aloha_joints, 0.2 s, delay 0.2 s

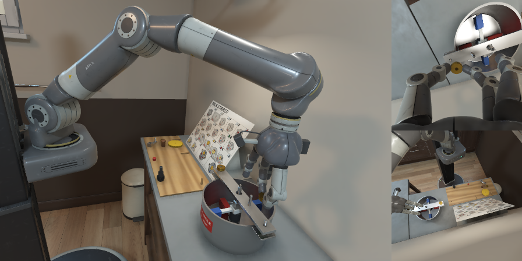R joints 45 45 -21 63 -12 90 -141, 441 -564 211, 0 1 -100, 63 77 1, 24, tips 0 -25 175, 30 94 176, 0 22 178, -30 94 176. Torso joints 779. Camera 24 -788 525, 58 73 -36, 80 -59 9
[0.786, 0.779, -0.359, 1.099, -0.201, 1.566, -2.463, 0.16, 0.000, -0.025, 0.175, 0.030, 0.094, 0.176, 0.000, 0.022, 0.178, -0.030, 0.094, 0.176, 0.779]

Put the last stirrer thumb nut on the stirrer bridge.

[0.818, 0.828, -0.352, 1.049, -0.189, 1.549, -2.473, 0.06, 0.000, -0.016, 0.172, 0.030, 0.094, 0.176, 0.000, 0.009, 0.173, -0.030, 0.094, 0.176, 0.779]
